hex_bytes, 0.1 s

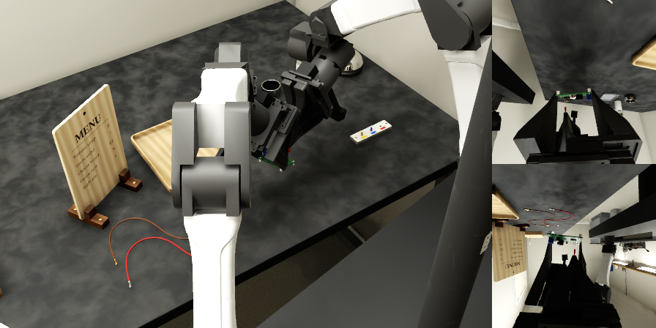R 53 763 882, -59 39 -70, 72 -13 -68, 0. L 13 791 861, 49 79 37, -73 14 67, 59. Camera 903, -3 68 73, 100 4 0

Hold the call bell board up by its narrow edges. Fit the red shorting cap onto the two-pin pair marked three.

7F57F6813800800800FFF800800800800800800594
